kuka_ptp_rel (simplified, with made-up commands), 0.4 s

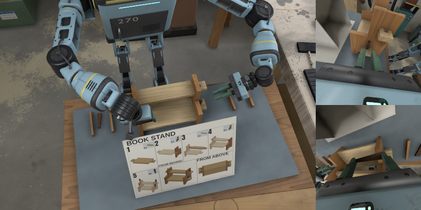R joints 110 17 -86 61 106 -88 50, 583 -69 202, -14 28 -95, -12 -96 -26, 74. L joints 75 61 -63 84 140 -69 -87, 503 264 154, 0 -91 -42, -100 0 0, 17. Torso joints 459. Base. Camera 1063 -107 1227, -46 9 -88, 20 98 0

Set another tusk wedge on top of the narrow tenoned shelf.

R: PTP_REL {A1 -1.02, A2 -6.99, A3 2.50, A4 -3.39, A5 15.79, A6 -3.63, A7 28.61}
R: GRIP(64.2)
L: PTP_REL {A1 -0.16, A2 -0.14, A3 -0.10, A4 -0.16, A5 -0.04, A6 0.04, A7 -0.09}
SET_torso({t1 1.0})
